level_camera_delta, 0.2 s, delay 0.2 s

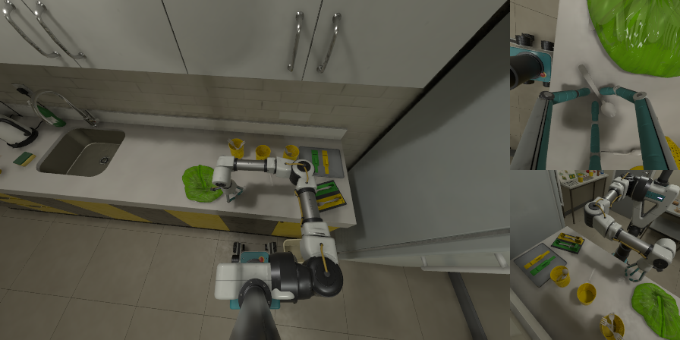R -122 975 367, 10 99 9, 32 -12 94, 24, tips 0 -18 200, 16 9 200, -16 9 200. Base. Camera 1005, 0 88 48, 100 0 0

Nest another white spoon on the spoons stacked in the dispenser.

R501517500500500500500t500499500i501500500m499500500
